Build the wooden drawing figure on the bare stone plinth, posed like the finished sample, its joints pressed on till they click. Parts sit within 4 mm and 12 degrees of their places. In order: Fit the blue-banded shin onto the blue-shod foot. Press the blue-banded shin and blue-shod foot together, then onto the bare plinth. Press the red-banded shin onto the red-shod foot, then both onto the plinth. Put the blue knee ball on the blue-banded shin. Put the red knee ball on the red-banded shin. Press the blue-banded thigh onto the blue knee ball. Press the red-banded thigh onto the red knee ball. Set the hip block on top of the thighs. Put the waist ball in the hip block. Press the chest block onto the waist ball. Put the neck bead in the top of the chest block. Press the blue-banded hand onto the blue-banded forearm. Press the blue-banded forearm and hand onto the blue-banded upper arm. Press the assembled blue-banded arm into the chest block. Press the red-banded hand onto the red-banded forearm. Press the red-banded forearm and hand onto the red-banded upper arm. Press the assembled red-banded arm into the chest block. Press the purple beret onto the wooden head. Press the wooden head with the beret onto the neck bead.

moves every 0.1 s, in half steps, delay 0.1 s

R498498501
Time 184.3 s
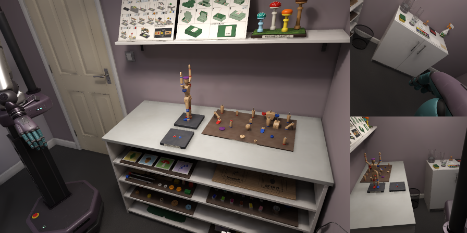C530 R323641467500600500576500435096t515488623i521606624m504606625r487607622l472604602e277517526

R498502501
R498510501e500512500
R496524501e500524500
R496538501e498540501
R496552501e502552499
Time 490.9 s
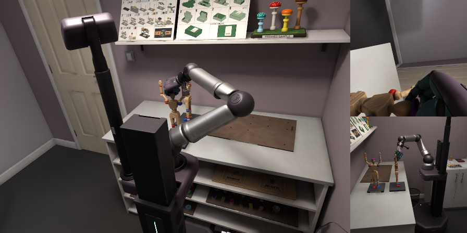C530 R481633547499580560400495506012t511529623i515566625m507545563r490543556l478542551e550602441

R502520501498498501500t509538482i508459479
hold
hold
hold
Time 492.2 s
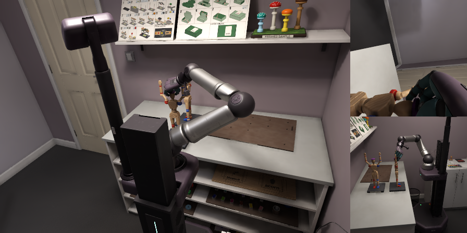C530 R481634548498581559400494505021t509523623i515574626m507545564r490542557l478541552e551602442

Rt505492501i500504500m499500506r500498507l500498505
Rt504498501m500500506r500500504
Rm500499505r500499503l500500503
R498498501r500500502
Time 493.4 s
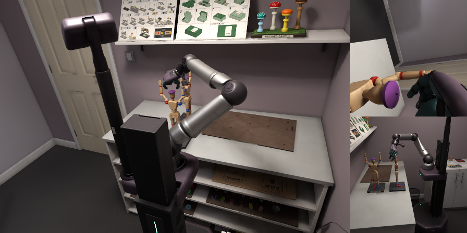C530 R479626566502585553400497509034t515513625i515581626m506544574r490541566l479539560e542592464

R412432563463530488500
R400432536466536489500
R390432507470540490500
R383434486477546492500e378434523
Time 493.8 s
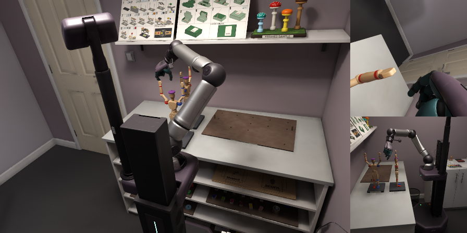C530 R467617575514593534403506524036t514511625i515582626m506544574r490541566l479539560e523579477

R381436464485548492500e381434491
R385440448496550493500e384436461
R396446437506550492500
R406452429514550490500
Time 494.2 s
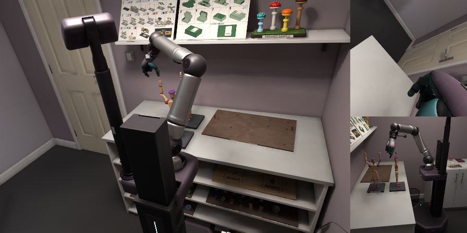C530 R449608570525594521412513546036t514511625i515582626m506544574r490541566l479539560e505569473

R423462429519548488500
R436470429521544486500e387464393
R446482430522542483500e426480418
R455488432523540481500
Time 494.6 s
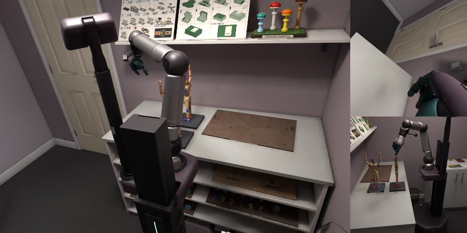C530 R437601558538590523429513569036t514511625i515582626m506544574r490541566l479539560e488562457

R466492433525540478500
R472494433527538478500
R476496432528538475500
R480500433528538475500
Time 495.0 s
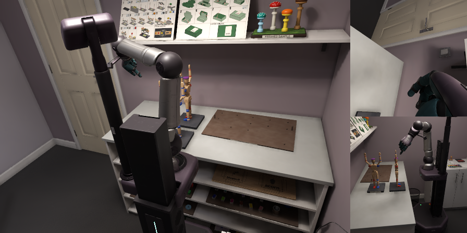C530 R433600548552582525446510583036t514511625i515582626m506544574r490541566l479539560e488562454

R487504433525538472500
R492510436525538470500
R500516437523538470500
R505524440521536471500
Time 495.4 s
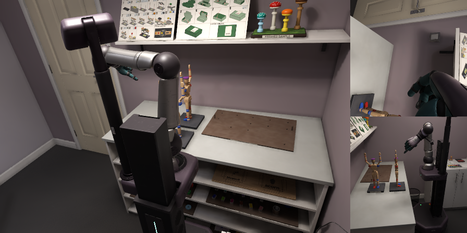C530 R432600540566571523462505592037t514511625i515582626m506544574r490541566l479539560e482561452

R509528452515530475500
R513530465511522480500
R510524478
R509514489
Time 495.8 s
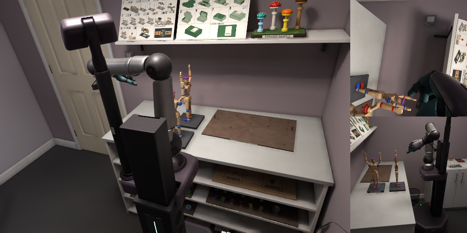C530 R433605532578560518478500597037t514511625i515582626m506544574r490541566l479539560e476561451

hold
R503502497500502500500
hold
hold
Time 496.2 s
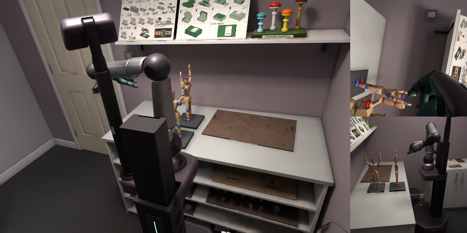C530 R434606532579559517479500598037t514511625i515582626m506544574r490541566l479539560e476561450

hold
hold
hold
R504500501
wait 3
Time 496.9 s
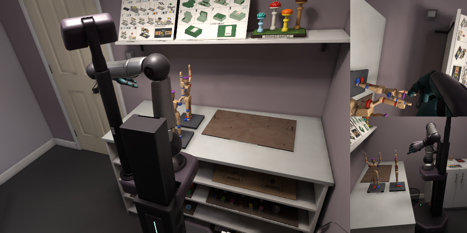C530 R434606532579559517479500598037t514511625i515582626m506544574r490541566l479539560e476561450

hold
hold
R503498497
hold
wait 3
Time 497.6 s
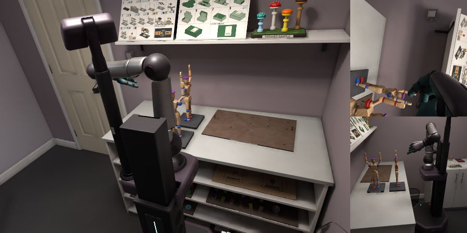C530 R434606532579559517479500598037t514511625i515582626m506544574r490541566l479539560e476561451

hold
hold
R502500499
hold
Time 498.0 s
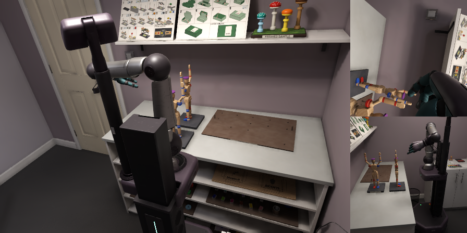C530 R434606532579559517479500598037t514511625i515582626m506544574r490541566l479539560e476561451

hold
hold
hold
hold
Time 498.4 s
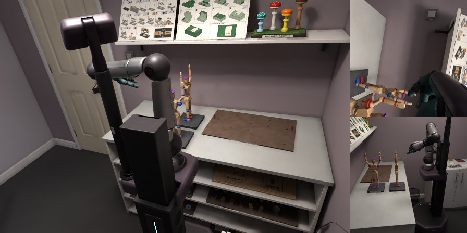C530 R434606532579559517479500598037t514511625i515582626m506544574r490541566l479539560e476561450

done
